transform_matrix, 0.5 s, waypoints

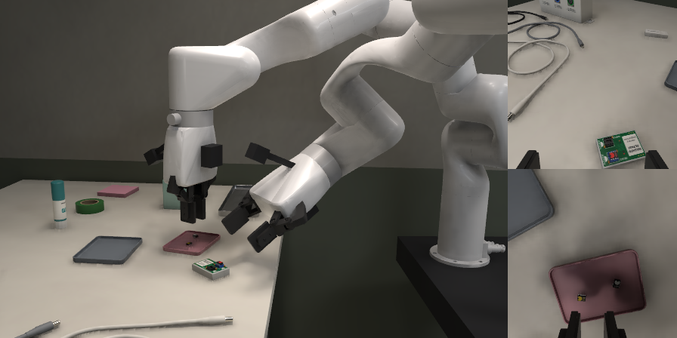R 630 -128 76, 1 -1 -100, -55 -84 0, 19. L 531 -4 76, 73 41 -54, 49 -87 1, 79. Camera 513 770 347, 1 -98 -22, -100 -1 0
right matrix: 0.836 -0.548 0.008 0.630 -0.548 -0.836 -0.006 -0.128 0.010 0.001 -1.000 0.076; gripper: 0.019
left matrix: 0.466 0.494 0.734 0.531 0.274 -0.869 0.412 -0.004 0.841 0.009 -0.541 0.076; gripper: 0.079

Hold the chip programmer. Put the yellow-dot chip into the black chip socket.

right matrix: 0.732 -0.682 0.000 0.643 -0.682 -0.732 -0.002 -0.117 0.002 0.002 -1.000 0.061
left matrix: 0.289 0.674 0.679 0.550 0.264 -0.738 0.621 -0.044 0.920 0.000 -0.392 0.053
